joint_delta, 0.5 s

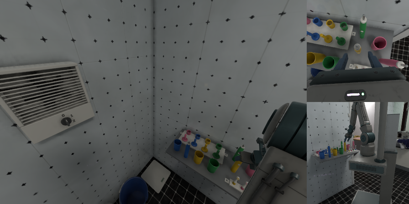R joints 30 16 -18 127 61 23 -86, 434 -296 156, 48 -12 -87, -24 -97 0, 62. Torso joints 516. Base. Camera 13 164 734, 86 13 -48, 15 -99 0

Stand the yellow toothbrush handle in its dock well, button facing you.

R556604582462662466330500 B500500500
